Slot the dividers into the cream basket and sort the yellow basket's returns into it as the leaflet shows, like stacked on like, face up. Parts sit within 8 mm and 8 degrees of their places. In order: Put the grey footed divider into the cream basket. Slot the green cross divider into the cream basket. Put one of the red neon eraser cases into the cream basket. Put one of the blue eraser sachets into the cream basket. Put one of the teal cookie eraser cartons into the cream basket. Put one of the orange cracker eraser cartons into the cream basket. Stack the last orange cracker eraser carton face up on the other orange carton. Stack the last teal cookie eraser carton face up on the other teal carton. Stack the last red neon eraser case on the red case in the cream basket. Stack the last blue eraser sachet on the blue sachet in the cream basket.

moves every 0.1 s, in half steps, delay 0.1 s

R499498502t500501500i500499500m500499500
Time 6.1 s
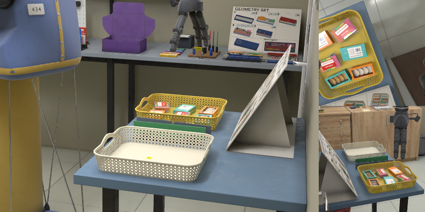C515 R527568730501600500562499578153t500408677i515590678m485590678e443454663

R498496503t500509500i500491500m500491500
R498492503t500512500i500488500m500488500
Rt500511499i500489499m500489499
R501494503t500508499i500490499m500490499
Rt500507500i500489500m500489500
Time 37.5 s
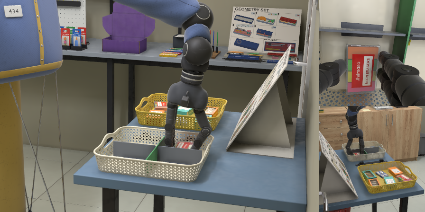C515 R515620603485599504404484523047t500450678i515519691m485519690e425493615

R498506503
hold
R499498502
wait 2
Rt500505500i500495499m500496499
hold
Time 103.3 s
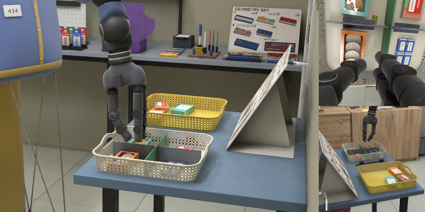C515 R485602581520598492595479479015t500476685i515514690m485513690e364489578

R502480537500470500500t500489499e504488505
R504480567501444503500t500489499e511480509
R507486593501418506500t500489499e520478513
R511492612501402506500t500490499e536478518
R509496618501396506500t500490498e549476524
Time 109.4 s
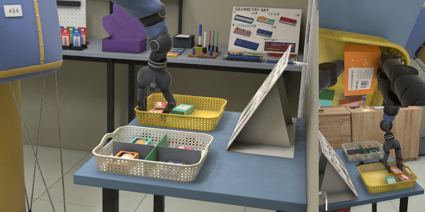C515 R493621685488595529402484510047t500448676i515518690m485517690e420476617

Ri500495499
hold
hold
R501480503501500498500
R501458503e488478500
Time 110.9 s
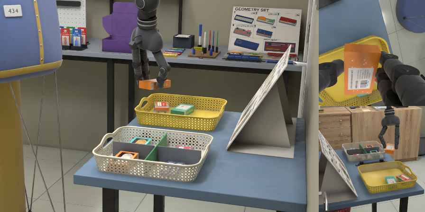C515 R491588667506596526434484574047t500447676i515517690m485516690e392462602

R489498417493608510500
R491498418495608511500
R489498417498608511500e460526467
R489498414499608509500e464522472
R491498415501606510500e470520476
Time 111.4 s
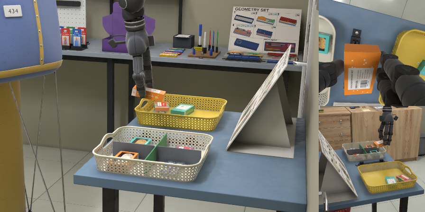C515 R489588643517598513527483595047t500447676i515517690m485516690e379468591

R492498416503606509500e476524478
R491498415505608508500e478526479
R491498415505608508500e478528479
R491496411512604508500e473536475
R492498409522594507500e463544469
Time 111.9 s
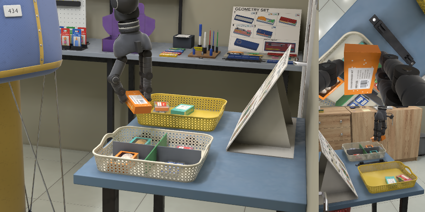C515 R486588620516599504594483530047t500447676i515517690m485516690e372475585

R491498411541570507500e444564457
R491500415557544504500e437576454
R491502422567522500500
R494502432569506497500
R497502438571500493500
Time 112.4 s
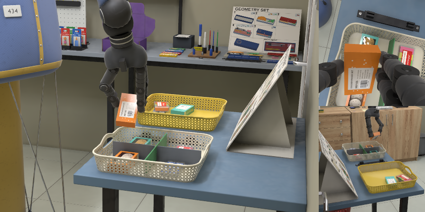C515 R484588599518587545598487486047t500447676i515517690m485516690e359493575

R496504440571500493500
R495504445565500495500
R497502453559498493500
R498504458555500493500
R499516461552500493500e579548522
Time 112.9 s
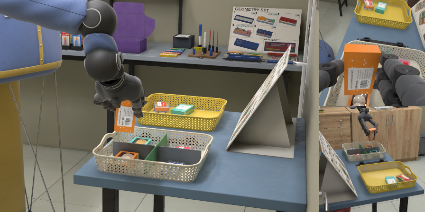C515 R483589584521549585598493479047t500447676i515517690m485516690e369508576

R498526463549500494500e572564525
R494536477533498497500e555564519
R497540493516498498500
R498522506
hold
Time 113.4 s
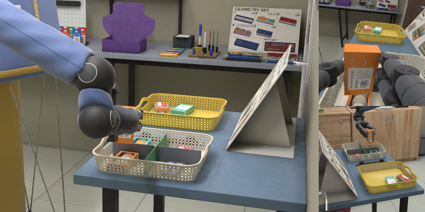C515 R482597578521526594598496479047t500447676i515517690m485516690e379519579

R500496504
hold
hold
R501504498499498497500
R500512493499496494500e516522505
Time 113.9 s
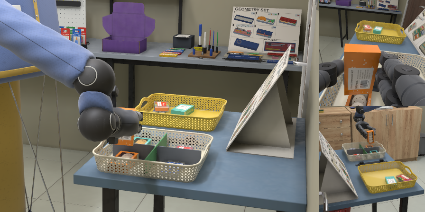C515 R482597578521526594598495479047t500447676i515517690m485516690e380520579

R500524493499496494500e517530506
R499536494499496497500e519540508
R500534500e522538510
R498526503e518532509
R500508504e516520505
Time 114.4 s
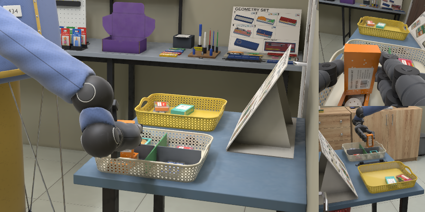C515 R483605576519526595598493483047t500447676i515517690m485516690e382525580

R498500503498502499500
hold
hold
hold
R500498504t500504500i500497499m500497499
hold
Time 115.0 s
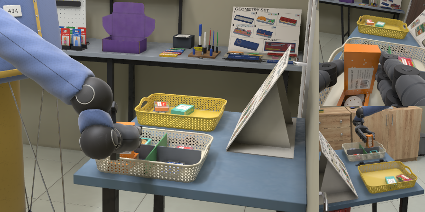C515 R482606576520526594598492482047t500447676i515517690m485516690e382525580

hold
Rt500498500i500499500m500501500
Rt500498500i500501500m500501500
Rt500498500
Rt500498500
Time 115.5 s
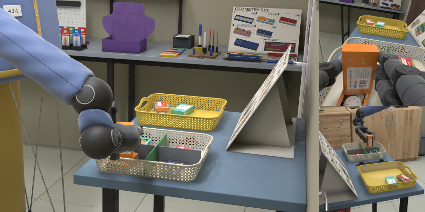C515 R482606576520526594598492482050t500443677i515516690m485513690e381525580

Rt500498500
Rt500498500
Rt500498500i500499500
hold
hold
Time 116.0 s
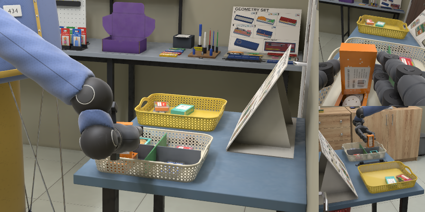C515 R482606576520526594598492482052t500440677i515516690m485511689e381525580

Rt500498500m500499500
hold
Rt500498500
Rt500498500
Rt500498500
Rt500498500
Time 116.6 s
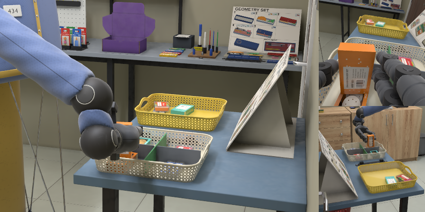C515 R482606576520527594598492482057t500434677i515516690m485510689e381525580

Rt500498500
Rt500498500
Rt500498500
Rt500498500
Rt500498500
hold
R500494500t500496500
R503492495
R502488482
R496484466496500500500t500499500
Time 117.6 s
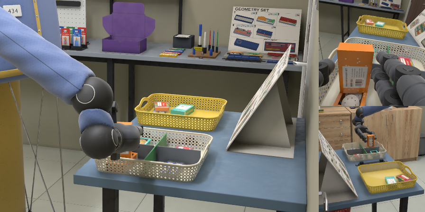C515 R483605574520527594598492482061t500430677i515516690m485510689e383525580

R493476467484500499500
R495466490463500498500
R498456511447500497500
R498454525437500498500
R498458532432500499500e433374497
